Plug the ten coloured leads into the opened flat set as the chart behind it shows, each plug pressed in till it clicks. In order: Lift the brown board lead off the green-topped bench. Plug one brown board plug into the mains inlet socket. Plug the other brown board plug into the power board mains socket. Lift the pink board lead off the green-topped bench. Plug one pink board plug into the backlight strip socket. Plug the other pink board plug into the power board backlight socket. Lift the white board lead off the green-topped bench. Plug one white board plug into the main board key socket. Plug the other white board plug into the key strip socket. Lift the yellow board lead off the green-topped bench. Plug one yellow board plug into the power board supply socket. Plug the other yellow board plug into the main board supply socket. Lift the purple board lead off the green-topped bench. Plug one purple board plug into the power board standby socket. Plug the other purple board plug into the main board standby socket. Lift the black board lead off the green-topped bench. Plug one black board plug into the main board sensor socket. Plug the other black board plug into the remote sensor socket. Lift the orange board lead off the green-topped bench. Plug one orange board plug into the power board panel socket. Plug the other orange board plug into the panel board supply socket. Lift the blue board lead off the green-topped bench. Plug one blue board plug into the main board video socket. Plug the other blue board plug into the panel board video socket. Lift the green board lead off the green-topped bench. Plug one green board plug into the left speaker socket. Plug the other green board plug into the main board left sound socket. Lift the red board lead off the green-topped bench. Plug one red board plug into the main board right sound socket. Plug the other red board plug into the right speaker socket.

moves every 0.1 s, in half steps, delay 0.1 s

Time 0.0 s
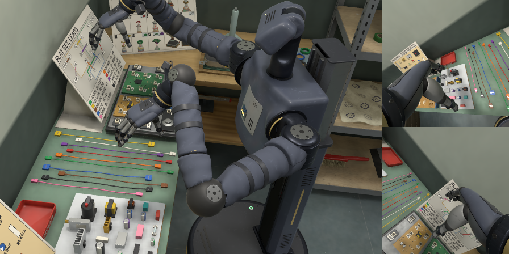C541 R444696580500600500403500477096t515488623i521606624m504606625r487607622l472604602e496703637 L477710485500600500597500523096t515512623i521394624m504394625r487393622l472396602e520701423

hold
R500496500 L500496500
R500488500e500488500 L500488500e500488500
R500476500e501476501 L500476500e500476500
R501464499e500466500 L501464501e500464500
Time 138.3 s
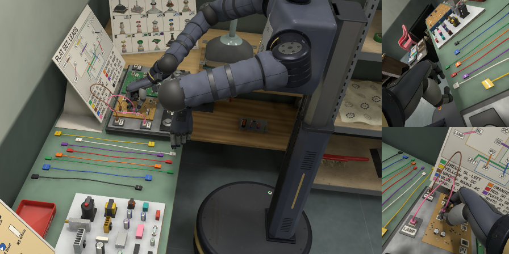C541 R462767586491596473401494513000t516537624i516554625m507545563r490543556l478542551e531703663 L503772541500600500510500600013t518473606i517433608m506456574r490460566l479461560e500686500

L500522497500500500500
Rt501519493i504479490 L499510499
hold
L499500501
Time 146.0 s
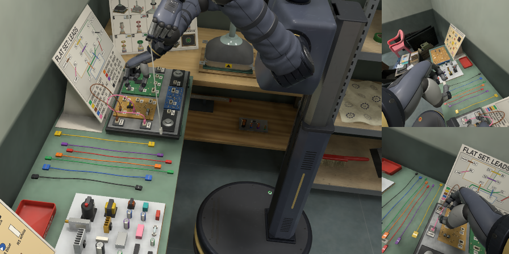C541 R465731571497594466401500510013t515527624i516567625m506543574r490540566l478539560e520687661 L478664542458591504510500600004t517467607i518441608m507456567r490458559l479459553e523599493

hold
hold
hold
hold
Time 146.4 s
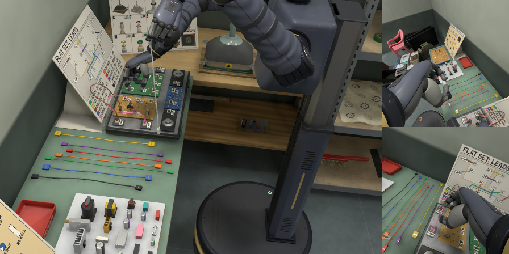C541 R465731571497594466401500510013t515527624i516567625m506543574r490540566l478539560e520687661 L478664542458591504510500600004t517467607i518441608m507456567r490458559l479459553e523599493

hold
hold
hold
hold
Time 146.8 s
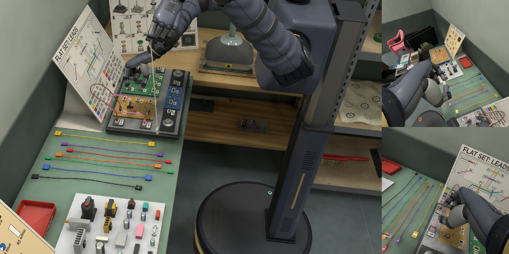C541 R465731571497594466401500510013t515527624i516567625m506543574r490540566l478539560e520687661 L478664542458591504510500600004t517467607i518441608m507456567r490458559l479459553e523599493

hold
hold
hold
hold
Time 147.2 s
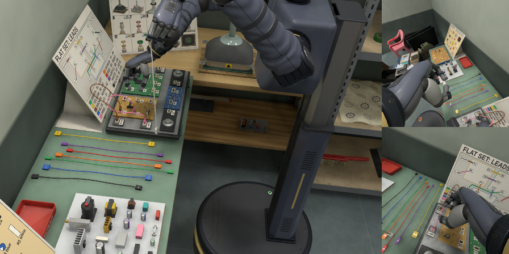C541 R465731571497594466401500510013t515527624i516567625m506543574r490540566l478539560e520687661 L478664542458591504510500600004t517467607i518441608m507456567r490458559l479459553e523599493

hold
hold
hold
hold
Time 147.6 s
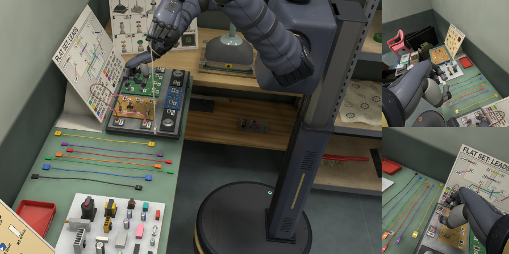C541 R465731571497594466401500510013t515527624i516567625m506543574r490540566l478539560e520687661 L478664542458591504510500600004t517467607i518441608m507456567r490458559l479459553e523599493

hold
Lt501498499l500500501
hold
hold
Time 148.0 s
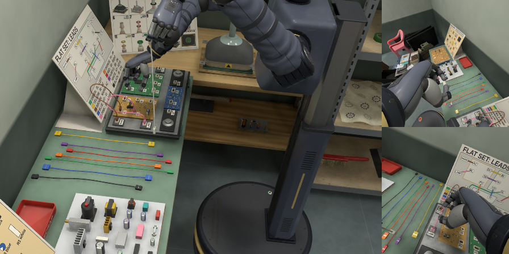C541 R465731571497594466401500510013t515527624i516567625m506543574r490540566l478539560e520687661 L478664542458591504510500600004t518468607i519441608m507456567r490458559l478459554e523599493

hold
hold
hold
hold
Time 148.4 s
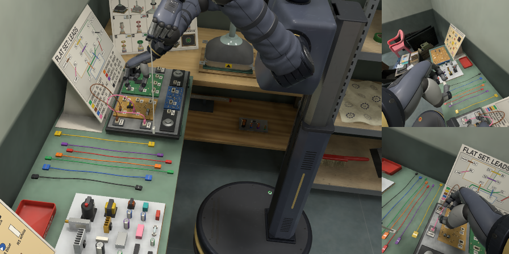C541 R465731571497594466401500510013t515527624i516567625m506543574r490540566l478539560e520687661 L478664542458591504510500600004t518468607i519441608m507456567r490458559l478459554e523599493

hold
hold
hold
R508508491500498500500
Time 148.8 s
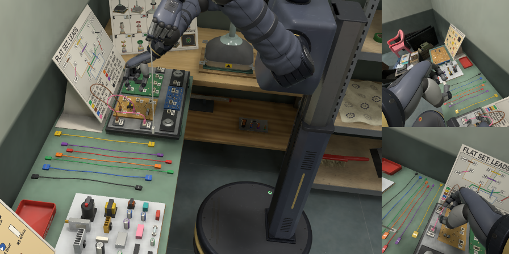C541 R465731571497594466401500510013t515527624i516567625m506543574r490540566l478539560e520687661 L478664542458591504510500600004t518468607i519441608m507456567r490458559l478459554e523599493

R518516478499498499500
R532528463500496497500
R542538451502494496500
R550544442502494496500
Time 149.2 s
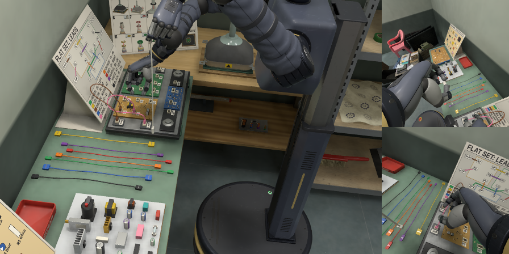C541 R470736565499594466400502508013t515527624i516567625m506543574r490540566l478539560e520692656 L478664542458591504510500600004t518468607i519441608m507456567r490458559l478459554e523599493

R553548436502494496500
R551546431500494497500e494532446
R542540430499496496500e492526443
R525522440
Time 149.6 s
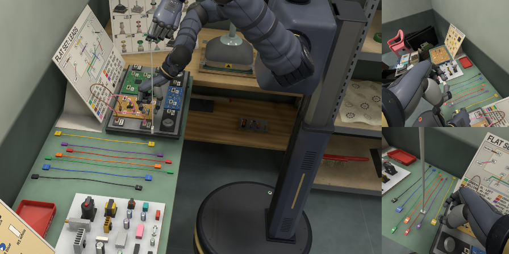C541 R481746551503594467400504503013t515527624i516567625m506543574r490540566l478539560e519699645 L478664542458591504510500600004t518468607i519441608m507456567r490458559l478459554e523599493

R507508454
R500500470
R501500486
hold
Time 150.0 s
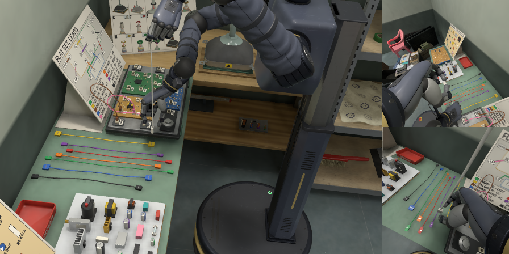C541 R483748542504594467400506503013t515527624i516567625m506543574r490540566l478539560e517701638 L478664541458591504510500600004t518468607i519441608m507456567r490458559l478459554e523599493

hold
hold
hold
R500500497501500504500t500503500i499497500
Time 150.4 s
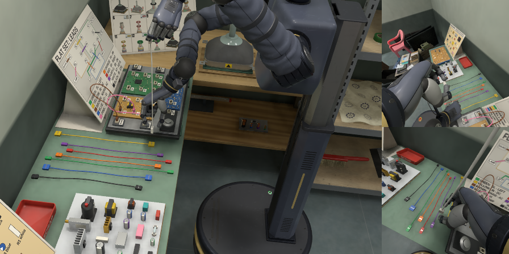C541 R483748542504594467400505503013t515527624i516567625m506543574r490540566l478539560e517701638 L478664542458591504510500600004t518468607i519441608m507456567r490458559l478459554e523599493

R499502496501500510500t500504500
Rt500504500i500496500
Rt500504500i501496500
Rt500503500i501496500
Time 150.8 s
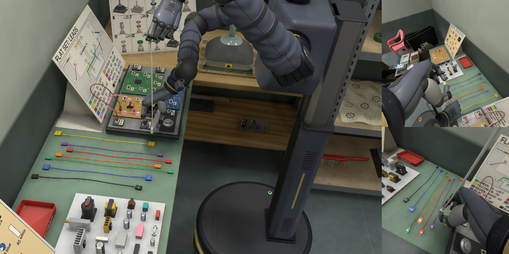C541 R482748541500594467400501503007t515531624i515564625m506543574r490540566l478539560e518701637 L478664542458591504510500600004t518468607i519441608m507456567r490458559l478459554e523599493

Rt500503500i500496500
Rt500504500i500496500
Ri500496500
Rt499504500i500495500
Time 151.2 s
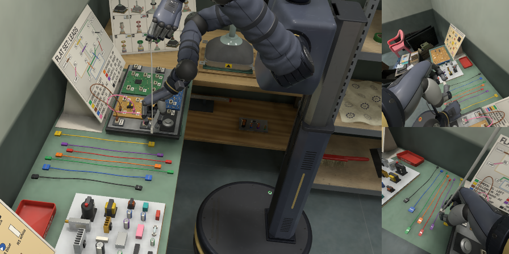C541 R482748541500594467400501503001t515536624i516559625m506544574r490540566l478539560e518701637 L478664542458591504510500600004t518468607i519441608m507456567r490458559l478459554e523599493

Rt499504500i500495500
Rt500504500i501495500
Rt500505500i501494499
Rt501504499i501495499
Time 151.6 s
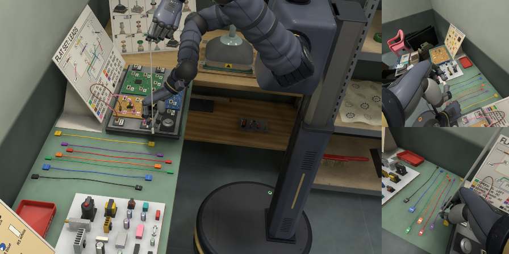C541 R482748541500594467400501503000t515538625i516555626m506544574r490540566l478539560e518701637 L478664542458591504510500600004t518468607i519441608m507456567r490458559l478459554e523599493

Rt500509497i501491497m501500497r500500498l501500498
Rt500507498i501492498r500500497
Rm500500497r500500497l501500497
Rm500500497r500500497
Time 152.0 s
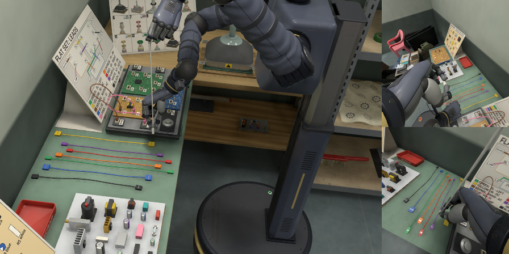C541 R482748541500594467400501503000t515538625i516553626m507544572r490540564l479539558e518701637 L478664542458591504510500600004t518468607i519441608m507456567r490458559l478459554e523599493

Rm500500497l500500498
Rt500504498i500498499m500500499r500501500l500500499
Rt500496499i499507500m500500503r500500502l500500502
Rt500491499i498514500m500500505l500500503
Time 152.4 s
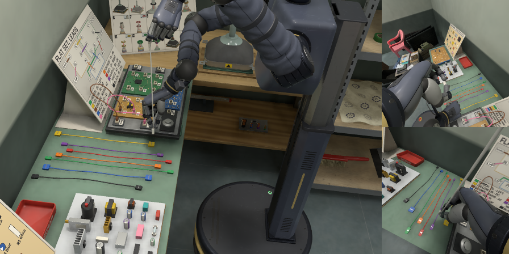C541 R482748541500594467400501503000t515537625i517551626m506544569r490540562l479539556e518701637 L478664542458591504510500600004t518468607i519441608m507456567r490458559l478459554e523599493

Rt500491499i498519500r500500502
Ri499514499m500500502r500500502l500500502
Rt500497500i500504499r500500502
hold
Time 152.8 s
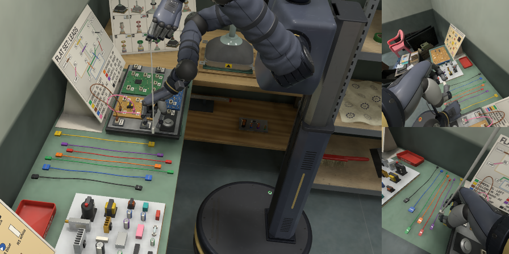C541 R482748541500594467400501503014t515528624i515569626m506544574r490540565l479539559e518701637 L478664542458591504510500600004t518468607i519441608m507456567r490458559l478459554e523599493

Ri500497500
hold
Ri500499500
R499504499
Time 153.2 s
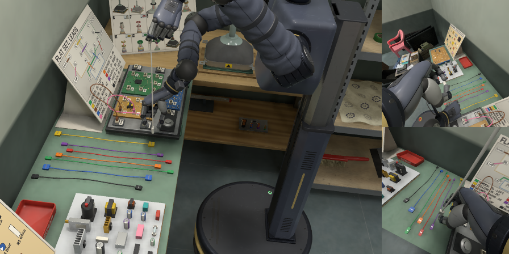C541 R482748541500594467400501503013t515527624i515566626m506543574r490540566l478539560e518701637 L478664542458591504510500600004t518468607i519441608m507456567r490458559l478459554e523599493

R497510500
R499512501
R499510501 Lt499497498
hold
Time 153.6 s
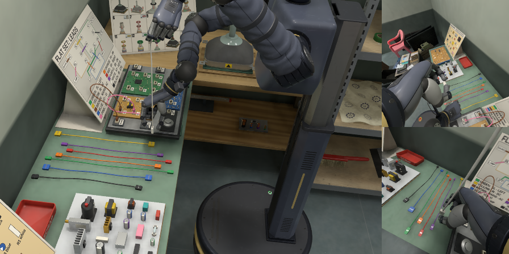C541 R482750541500594467400501503013t515527624i515566625m506543574r490540566l478539560e518702637 L478664542458591504510500600004t518468607i519441608m507456567r490458559l478459554e523599493

hold
R500500500
hold
hold
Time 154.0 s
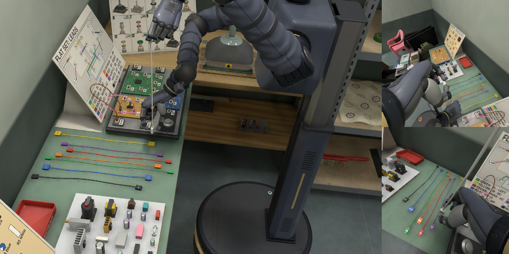C541 R482751541500594467400501503013t515527624i515566625m506543574r490540566l478539560e518702637 L478664542458591504510500600004t517468607i519441608m507456567r490458559l478459554e523599493

R500498500499504501500t500504500i500496500
R500498500500506503500t500505500i500495500
R501498499500504503500i500495500
Rt500504500i501495500
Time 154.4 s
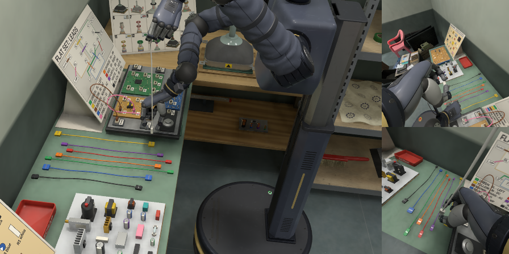C541 R482750541498594467400500506007t515531624i515562626m506543574r490540566l478539560e519703637 L478664542458591504510500600004t517468607i519441608m507456567r490458559l478459554e523599493

Rt500504500i501495500
Rt500504500i501495500
Rt500504500i500495500
Rt500504500i500495500
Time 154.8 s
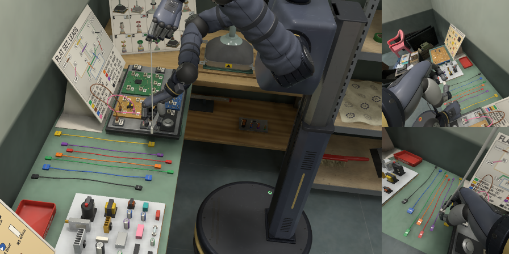C541 R482750541498594467400500506000t515535624i516557626m506543574r490540566l478539560e519703637 L478664542458591504510500600004t517468607i519441608m507456567r490458559l478459554e523599493

Rt500502499i500497499
R500498503t500506498i501493497m500500499r500500499l500500499 L500500500500502500500
R502488514t501511496i502490495m500500497r500500497l501500497 L498508504501508499500
R501474528t501512496i502489496e497480530 L498520510504516499500
